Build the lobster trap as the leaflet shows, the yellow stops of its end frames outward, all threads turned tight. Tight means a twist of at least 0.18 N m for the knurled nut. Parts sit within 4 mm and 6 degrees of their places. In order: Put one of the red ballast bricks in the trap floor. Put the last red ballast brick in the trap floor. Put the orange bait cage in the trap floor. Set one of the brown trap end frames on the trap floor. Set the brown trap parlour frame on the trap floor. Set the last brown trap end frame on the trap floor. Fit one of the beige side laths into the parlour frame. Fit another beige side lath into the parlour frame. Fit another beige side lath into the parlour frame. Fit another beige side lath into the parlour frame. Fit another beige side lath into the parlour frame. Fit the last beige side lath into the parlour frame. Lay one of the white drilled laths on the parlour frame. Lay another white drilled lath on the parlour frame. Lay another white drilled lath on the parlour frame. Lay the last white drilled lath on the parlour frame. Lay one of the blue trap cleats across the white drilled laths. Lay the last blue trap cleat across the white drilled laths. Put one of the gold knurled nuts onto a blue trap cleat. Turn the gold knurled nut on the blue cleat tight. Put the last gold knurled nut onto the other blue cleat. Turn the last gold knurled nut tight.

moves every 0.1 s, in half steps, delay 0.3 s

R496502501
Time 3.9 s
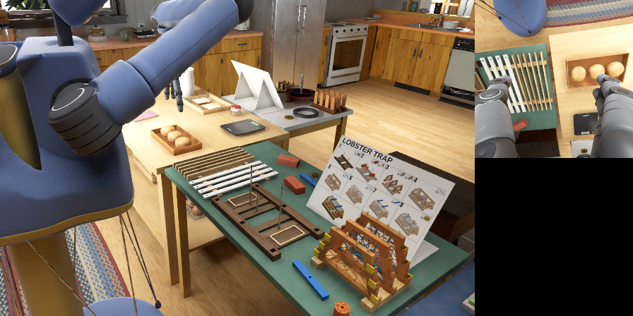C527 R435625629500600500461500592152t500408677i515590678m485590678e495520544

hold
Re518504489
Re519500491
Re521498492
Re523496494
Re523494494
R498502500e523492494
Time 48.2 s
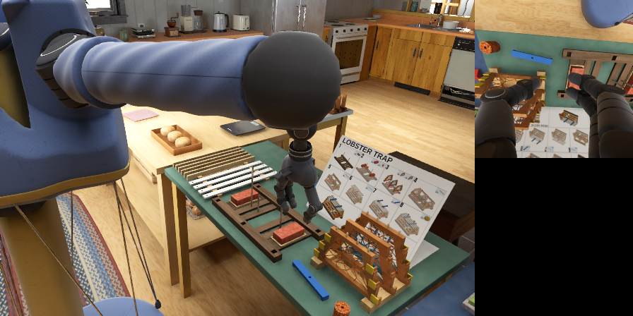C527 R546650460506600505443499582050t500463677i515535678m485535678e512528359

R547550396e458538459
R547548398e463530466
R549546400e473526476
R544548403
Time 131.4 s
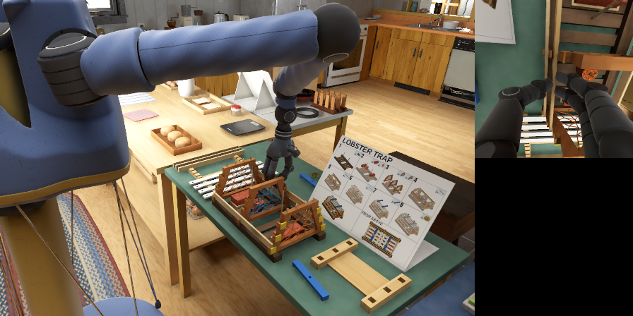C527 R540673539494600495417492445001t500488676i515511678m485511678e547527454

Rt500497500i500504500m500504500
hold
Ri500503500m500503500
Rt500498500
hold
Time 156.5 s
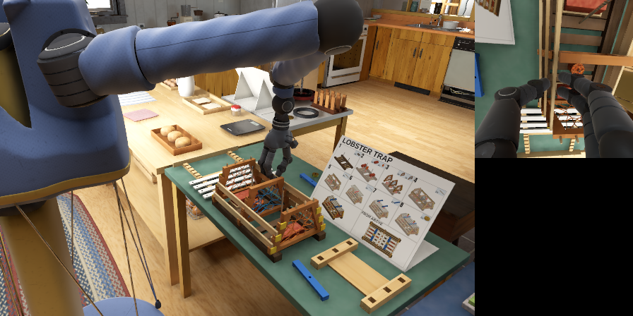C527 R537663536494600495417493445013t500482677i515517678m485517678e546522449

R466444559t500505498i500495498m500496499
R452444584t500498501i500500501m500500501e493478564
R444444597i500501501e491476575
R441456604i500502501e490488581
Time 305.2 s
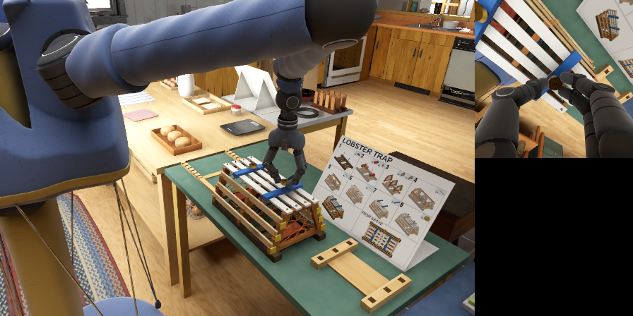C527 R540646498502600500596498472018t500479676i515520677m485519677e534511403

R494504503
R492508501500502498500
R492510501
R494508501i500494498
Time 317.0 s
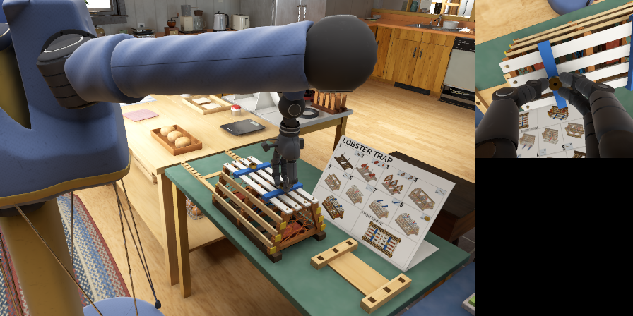C527 R540650497499600504485496599016t500480676i515519677m485518677e535526395

R495500505500594500500
R495498505500594500500e499512496
R495498505500594502500
R497498505500574500500t500508497i500495498m500495498
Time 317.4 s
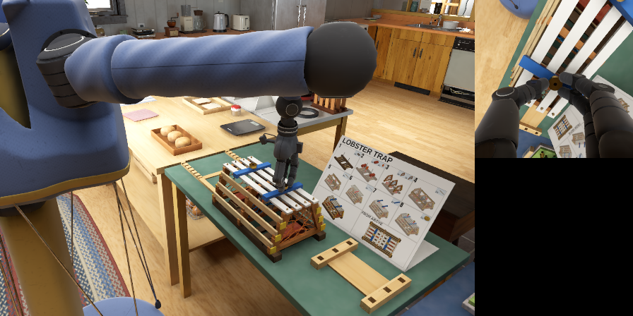C527 R540650497502600503552497585016t500480676i515519677m485518677e535529394

R497498505500538500500t500499500i500499500m500499500
Rt500499500i500501500m500501500
Rt500498500i500503500m500503500
Rt500498500i500504500m500503500
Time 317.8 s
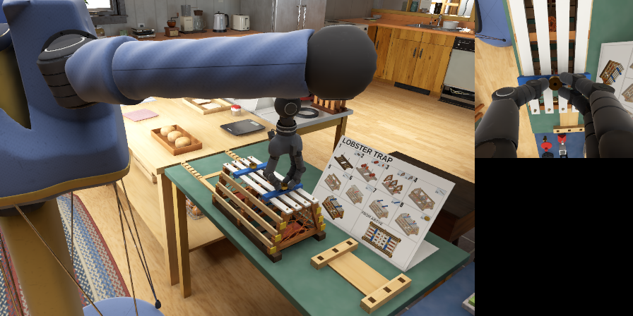C527 R539650497502600502590497543017t500479676i515519677m485519677e536530395

hold
Ri500501500
Rt500498500i500501500m500502500
Rt500498500i500502501m500502501
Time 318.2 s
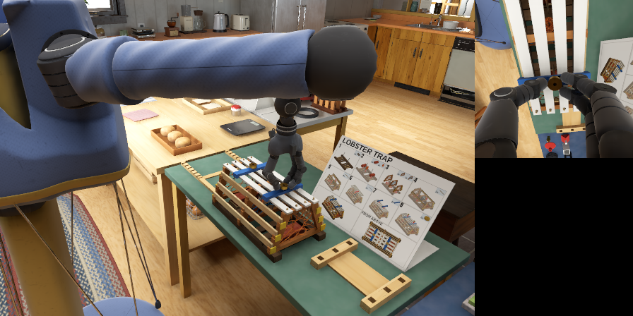C527 R539650498502600502591497541023t500476676i515522677m485522677e536530396

Rt500498500m500502501
Rm500502501
Ri500501500
Ri500501500
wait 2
R498498500500462500500e495506483
R500498500500424500500
R500498500500406500500e493500481
R498500500500406500500
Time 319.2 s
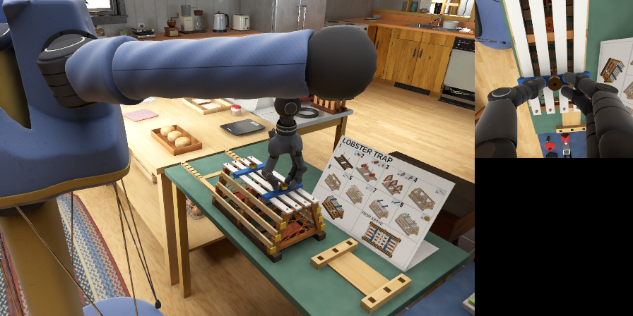C527 R539650498502600502591497542029t500473676i515525678m485525678e536530396

R498496500500406500500
R498496500500406500500e494498489
R498498502500404500500
R499500504502404498500
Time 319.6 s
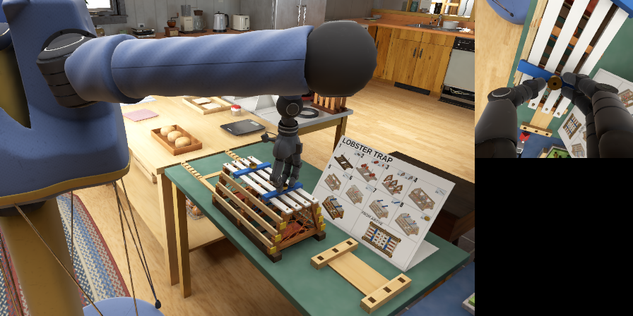C527 R540650497501600503550497587029t500473676i515525678m485525678e535528395

R498500502502406500500e497500492
R498500500500406500500
R498498502500404498500
R499500504500402498500e501498504
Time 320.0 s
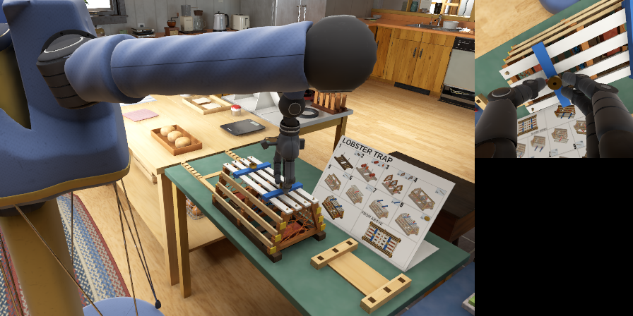C527 R540649497499600503482496598029t500473676i515525678m485525678e535527395

R499498504500402500500
R499498504500402500500
R496498503500402500500e503500504
R496498503500400498500
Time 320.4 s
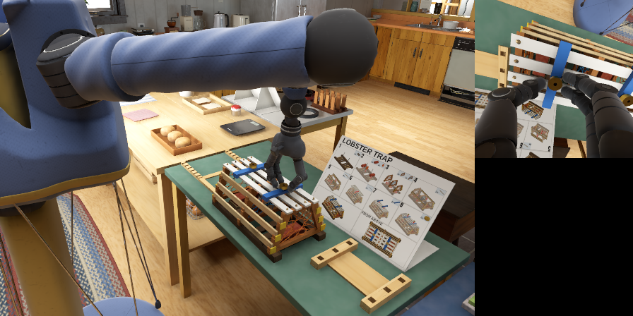C527 R541649497497600502423496563029t500473676i515525678m485525678e535524396

R497498505502400498500e499490508
R495500505500402500500
R495498505500402500500
R496500503500402500500e501494506
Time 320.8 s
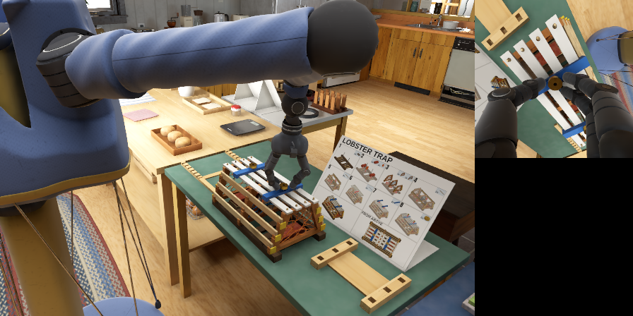C527 R541649498497600500400497496029t500473676i515525678m485525678e536521399

R496500503500402500500
R494498503502402498500
R494500501502402498500e498498500
R494500501500402500500
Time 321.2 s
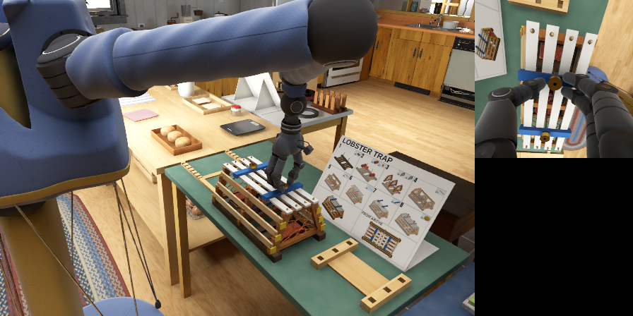C527 R541650498497600499428497431029t500473676i515525678m485525678e536517403

R495498505500402500500
R494500503500402500500e499502494
R496498501500402500500
R496498501500400500500e496496491
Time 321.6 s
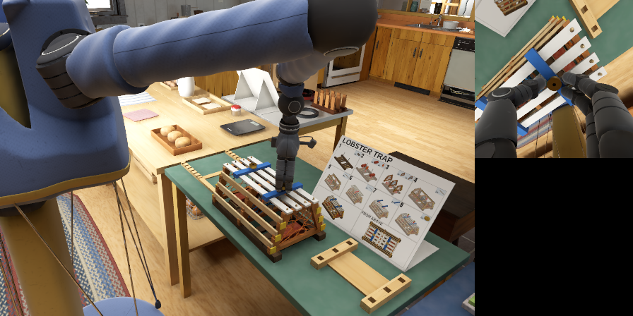C527 R540649498499600498492498400029t500473676i515525678m485525678e536513405

R494500501502400498500t500502500i500498500m500497500
R494498501502402498500t500504500i500495500m500495500e494498487
R496498499500402500500t500504500m500495500
R496500501500420500500t500504500i500495500m500496500
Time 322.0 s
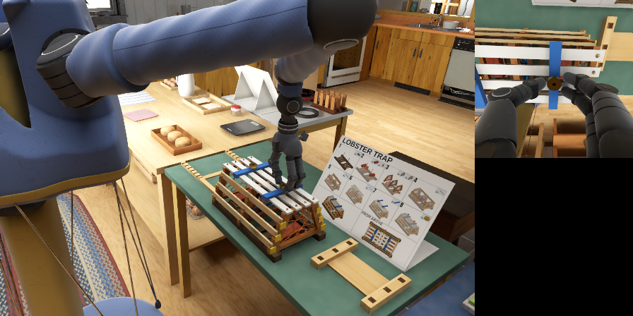C527 R540650498501600498560498420029t500473676i515525678m485525678e536511406

R496500501500458500500t500502499i500499499m500498499e500522480
R498500500500504500500t500508497i500495498m500494498e504542475
R498500502500550500500t500514494i500491496m500490496e506548477
R498500502500578500500t500518493i500488496m500487495
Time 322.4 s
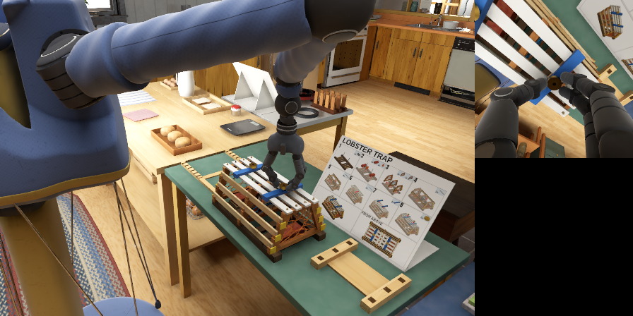C527 R540650498502600500597498476021t500477677i515520678m485520678e535508406

R499498504498590500500t500518493
R499498504498596500500t500519493i500489497m500488496e503520495
R499498504500598500500
R500498502500600500500t500517493i500489496m500489496
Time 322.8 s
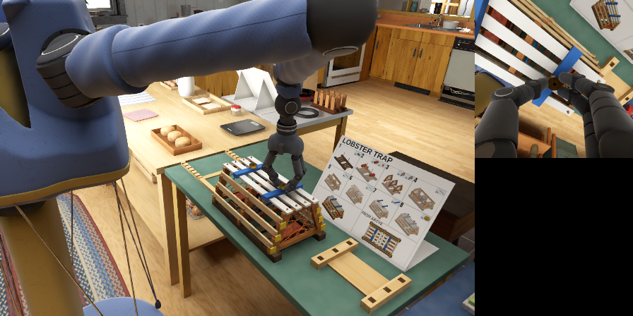C527 R540650498502600500591498458017t500478676i515518676m485517677e536514404

R500500502500600500500t500516494i500489496e502526487
R500500502498600500500t500515494i500490496m500490496
R500498502498600500500t500514495i500491497
R500500500500600500500t500513495i500492497m500491497e498526480
